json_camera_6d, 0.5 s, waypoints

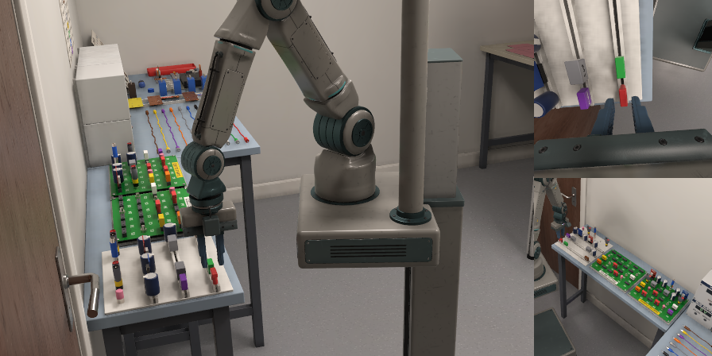R -116 173 1374, 5 93 36, 97 -14 21, 24. Base. Camera 725, -6 -93 -36
{"arm": {"position": [-0.116, 0.173, 1.374], "rotation": [-0.247, -0.337, 0.909, 0.967, -0.138, 0.212], "gripper": 0.024}, "base": [0.000, 0.000, 0.000]}

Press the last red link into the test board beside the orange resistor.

{"arm": {"position": [-0.114, 0.201, 1.387], "rotation": [-0.247, -0.337, 0.909, 0.967, -0.138, 0.212], "gripper": 0.024}, "base": [0.000, 0.000, 0.000]}
